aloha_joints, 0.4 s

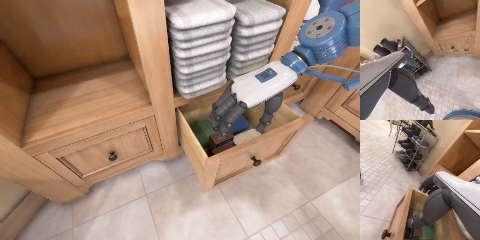R joints -38 59 0 90 125 -30 -86, 392 -565 301, 8 15 -99, 81 56 15, 111, tips 21 0 177, 30 132 178, 6 132 178, -18 133 173, -39 134 152. L joints -10 -6 -48 134 -37 -99 28, 412 -67 566, 0 0 -100, -100 0 0, 136, tips 21 15 175, 30 -148 177, 6 -149 178, -18 -150 173, -40 -147 146. Torso joints 239. Camera 429 -221 709, 27 -59 -76, -93 -37 -5
[-0.170, -0.106, -0.842, 2.334, -0.641, -1.732, 0.490, 1.00, 0.021, 0.015, 0.175, 0.030, -0.148, 0.177, 0.006, -0.149, 0.178, -0.018, -0.150, 0.173, -0.040, -0.147, 0.146, -0.657, 1.036, -0.005, 1.570, 2.173, -0.520, -1.499, 0.81, 0.021, 0.000, 0.177, 0.030, 0.132, 0.178, 0.006, 0.132, 0.178, -0.018, 0.133, 0.173, -0.039, 0.134, 0.152, 0.239]

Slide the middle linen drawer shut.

[-0.169, -0.106, -0.842, 2.333, -0.641, -1.731, 0.490, 1.00, 0.021, 0.015, 0.175, 0.030, -0.148, 0.177, 0.006, -0.149, 0.178, -0.018, -0.150, 0.173, -0.040, -0.147, 0.146, -0.839, 0.928, 0.044, 1.740, 2.174, -0.157, -1.443, 0.81, 0.021, 0.000, 0.177, 0.030, 0.132, 0.178, 0.006, 0.133, 0.178, -0.018, 0.132, 0.173, -0.039, 0.134, 0.153, 0.239]
